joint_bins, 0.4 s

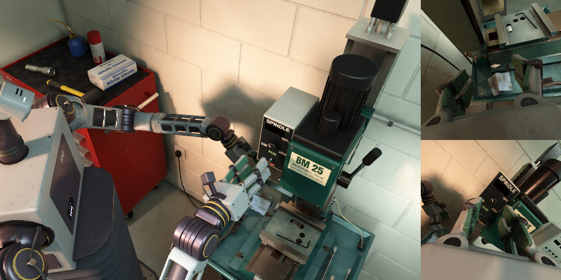R joints 35 43 -18 128 -120 42 -17, 593 -101 1348, 70 71 -1, 65 -63 43, 45. L joints 33 37 -34 95 -124 53 -10, 717 169 980, 60 -48 -64, -62 -78 0, 87. Torso joints 418. Camera 402 -612 1992, 11 69 -71, 99 -16 1

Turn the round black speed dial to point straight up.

139 114 114 115 117 128 127 103 128 128 128 128 128 128 128 197 128
